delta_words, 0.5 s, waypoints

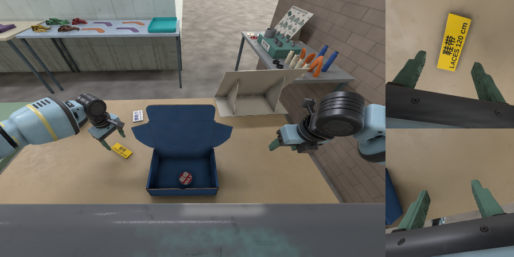R 302 409 277, 1 96 27, 100 -1 1, 65. L -350 540 397, 1 100 0, -51 1 -86, 71. Base. Head 0 49. Camera 1434, 0 75 66, 100 0 0

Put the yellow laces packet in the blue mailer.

R right 0 L right 4 down 61 near 5 tipaway 0 B500500500 E500500
